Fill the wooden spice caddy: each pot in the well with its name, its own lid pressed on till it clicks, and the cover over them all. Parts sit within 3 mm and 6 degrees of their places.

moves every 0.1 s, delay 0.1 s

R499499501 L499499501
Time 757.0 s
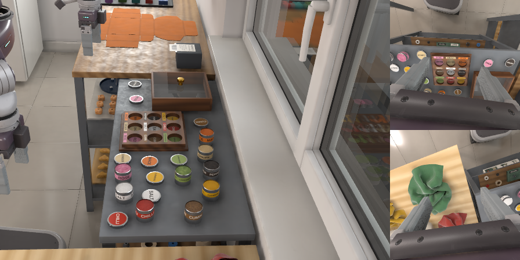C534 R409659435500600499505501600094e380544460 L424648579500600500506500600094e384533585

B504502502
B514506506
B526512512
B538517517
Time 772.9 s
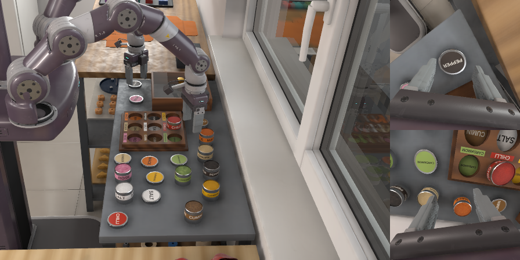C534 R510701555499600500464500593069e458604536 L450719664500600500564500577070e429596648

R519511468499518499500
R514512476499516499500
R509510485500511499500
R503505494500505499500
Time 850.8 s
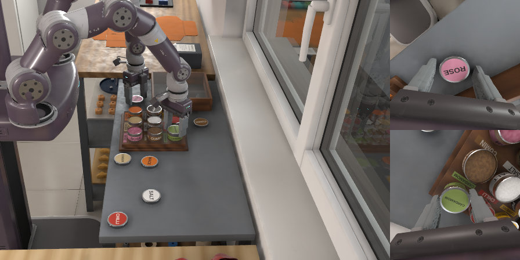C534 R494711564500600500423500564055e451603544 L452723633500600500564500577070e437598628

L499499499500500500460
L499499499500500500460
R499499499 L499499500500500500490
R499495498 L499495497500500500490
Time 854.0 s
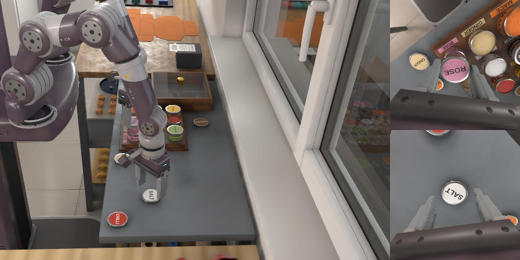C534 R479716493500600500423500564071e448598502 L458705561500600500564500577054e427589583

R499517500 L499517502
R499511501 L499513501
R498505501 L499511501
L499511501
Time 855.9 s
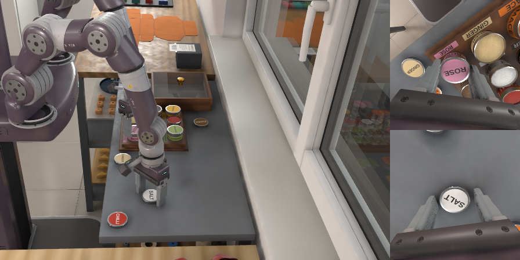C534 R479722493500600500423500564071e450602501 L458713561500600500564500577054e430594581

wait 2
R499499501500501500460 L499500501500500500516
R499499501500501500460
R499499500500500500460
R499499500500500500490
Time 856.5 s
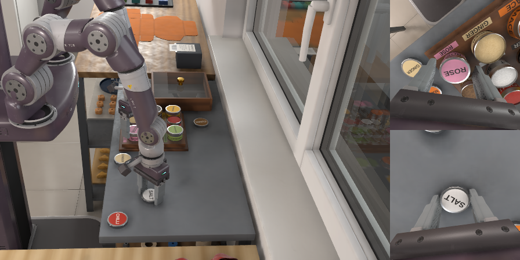C534 R479722493500600500424500565055e450602501 L458713561500600500564500577070e430594581

R499494506500500499490 L499492502
R499486515500500499490 L499479503
R499480526 L502475514
R498479538 L508481534
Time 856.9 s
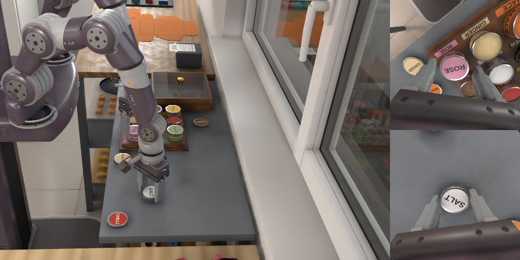C534 R479718497501600500424501565055e448598506 L459707562501600500564500577070e428589584

R498481546 L513487547
R499484549 L514491552
R498485550 L514494553
R497487550501500501500 L514495552
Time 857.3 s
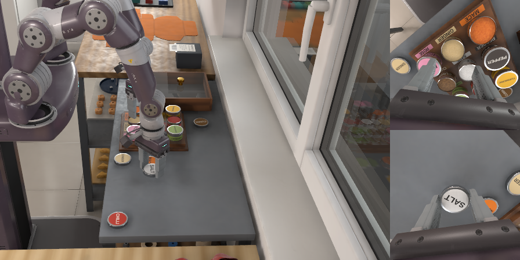C534 R478711516501600499424501565055e444592519 L464702582500600499564501577070e429586597

R497488550 L514495552
R498488551 L514495553
R498489551 L514495552
R498490551 L514496553
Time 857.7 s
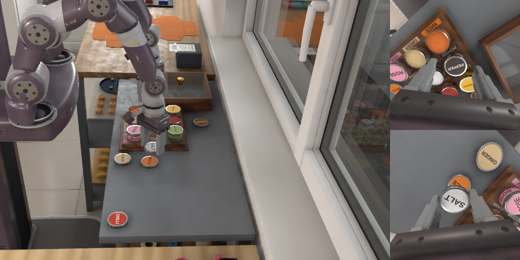C534 R477706538500600499424501565055e440590531 L470700604500600499564501577070e430585609

R499491551 L514497553
R498492551 L514496552
R498493551 L514496552
R498494551 L513497552
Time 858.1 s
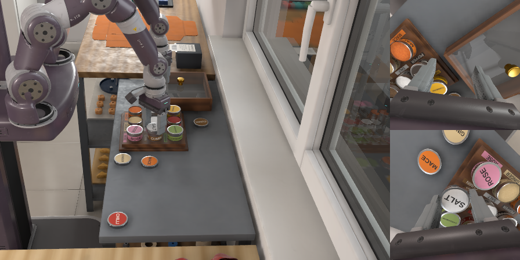C534 R477702560501600499424501565055e438591542 L476699626500600498564501577070e433587621

R498497547 L514498552
R498500538 L514499552
R498502525 L514499552502500500500
R499501510 L513499551
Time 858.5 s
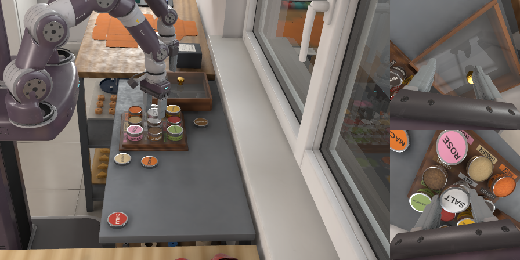C534 R476701578500600500424501565055e437594551 L482698648500600498564501577070e436592633

L512501547
R499500499500499500500 L510504538
R499500499 L507505525
L503502511
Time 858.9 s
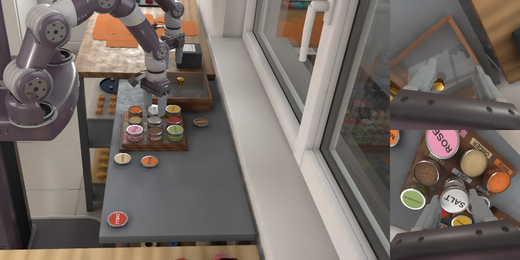C534 R476702580500600500423500564055e437594551 L487700667500600499564501577070e439599642

hold
hold
hold
hold
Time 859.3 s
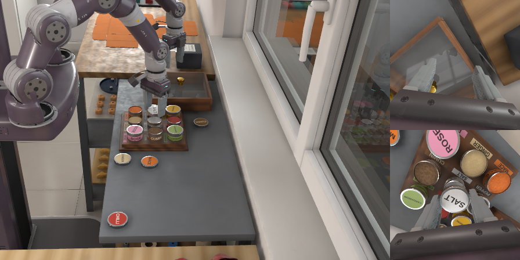C534 R476702579500600500423500564055e437594551 L487700668500600500564500577070e439599642

hold
R499499498
L499499498
hold
hold
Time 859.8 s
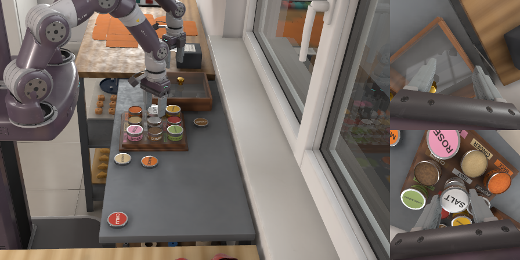C534 R476702579500600500423500564055e437594551 L487700668500600500564500577070e439599642

R500499499
R500501499
R499509499
R499516499
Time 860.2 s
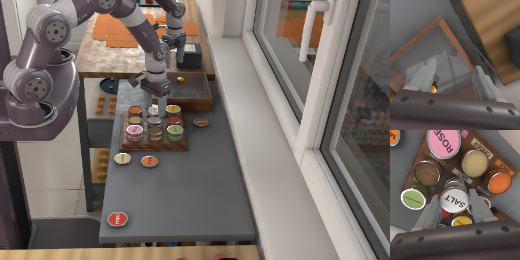C534 R476703579500600500423500564055e438595551 L487700668500600500564500577070e439599642

R499516499
R499512499
R499511499
R499511499 L499498499
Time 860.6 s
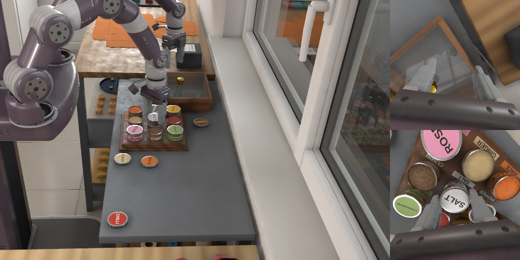C534 R476710579500600500423500564055e440599553 L487700668500600500564500577070e439599642

R499510499
R499512498
hold
hold
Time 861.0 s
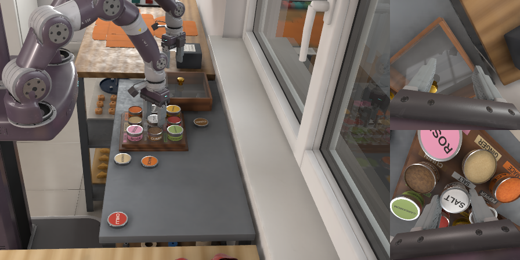C534 R476711579501600500423500564055e441600553 L487700668500600500564500577070e439599642

R499505498
R499501498
hold
hold
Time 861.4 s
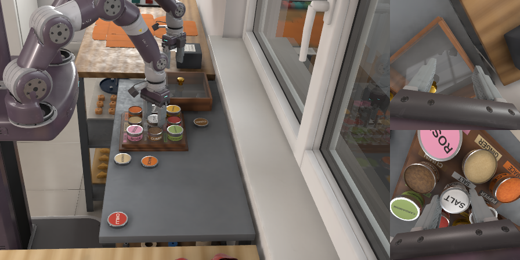C534 R476711579500600500423500564055e441600553 L487700668500600500564500577070e439599642

hold
hold
R499499499500500500500
hold
hold
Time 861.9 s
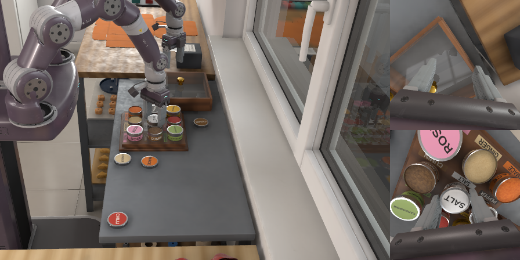C534 R476711579500600500423500564055e441600553 L487700668500600500564500577070e439599642

hold
R499499499500500500516
hold
hold
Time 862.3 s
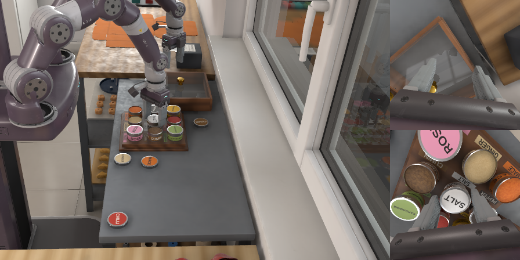C534 R476711579500600500423500564071e441600553 L487700668500600500564500577070e439599642

hold
hold
R499491497
R499481492
R499480478
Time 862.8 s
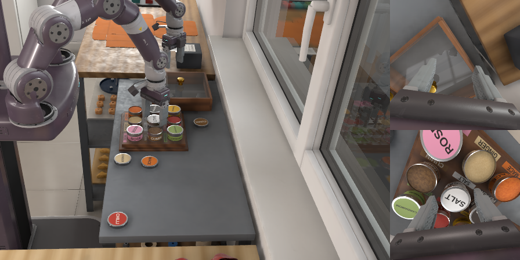C534 R476707578500600500423500564071e439597551 L487700668500600500564500577070e439599642

R498486462
R498494453
R498499451
R497504452
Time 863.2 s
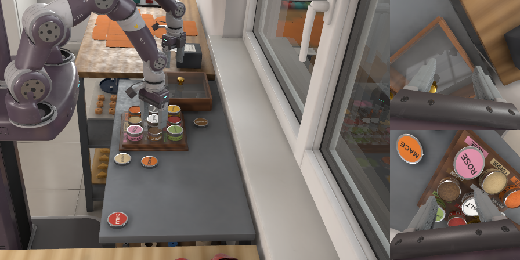C534 R476704560500600501423500564071e439591541 L487700668500600500564500577070e439599642

R497508452
R497513452499501500500
R497516454
R497519463
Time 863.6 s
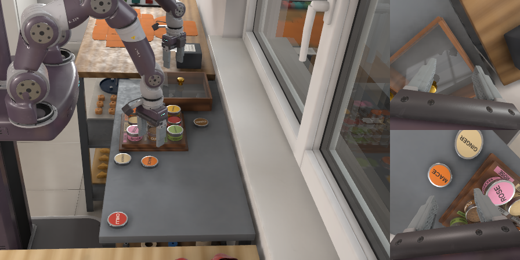C534 R475709540500600501424499564071e442592531 L487700668500600500564500577070e439599642

R498520475
R498515487
hold
R499500498
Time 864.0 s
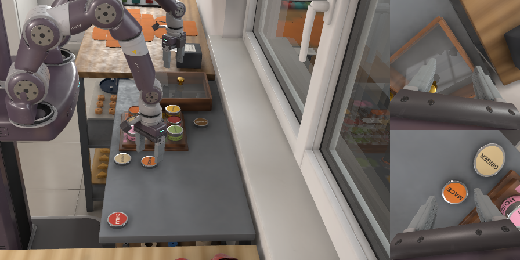C534 R475715534500600500424500564071e445595528 L487700668500600500564500577070e439599642

R499499499
R499500499
R499507500
R500515500
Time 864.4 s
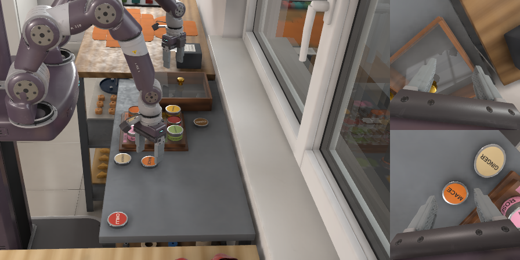C534 R475716534500600500424500565071e446596528 L487700668500600500564500577070e439599642

R500517500
R499513499
R499507499
hold
